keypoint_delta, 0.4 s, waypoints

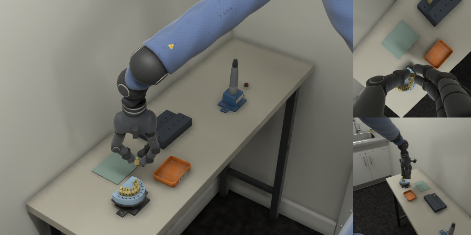R -110 1001 1108, -2 99 11, 100 1 9, 7, tips 0 -15 177, 15 12 177, -15 15 178. Base. Camera 1126, 0 62 79, 100 0 0

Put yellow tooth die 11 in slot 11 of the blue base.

R498517479496501485477501503t500502499i500500500m500495498 B500500500
